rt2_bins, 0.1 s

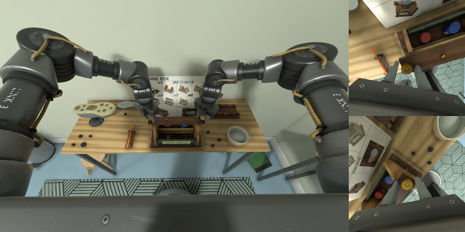R 529 -162 990, 0 0 -100, -66 -75 0, 42. L 528 130 988, 0 0 -100, -53 -85 0, 42. Base. Camera 124 -1 1555, 60 -1 -80, -1 -100 0

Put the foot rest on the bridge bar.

0 128 128 133 128 128 128 157 128 128 132 128 128 128 158 128 128 128
